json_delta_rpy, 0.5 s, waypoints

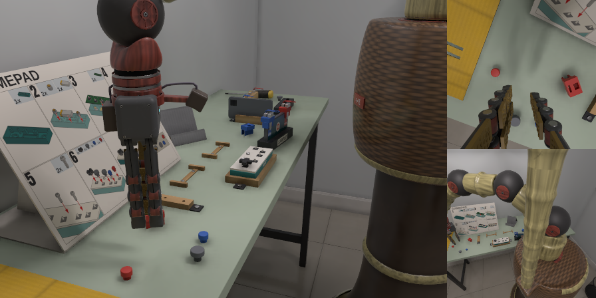R 667 394 87, -1 -1 -100, 5 -100 1, 27. Base. Camera 587 939 382, -6 -94 -35, -100 6 0

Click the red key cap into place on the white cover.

{"arm": {"position": {"x": 36.8, "y": 56.2, "z": -25.7}, "rotation": {"roll": 0.6, "pitch": -0.5, "yaw": 16.0}}, "base": {"forward": 0.1, "left": 0.1, "turn_left": 0.0}}
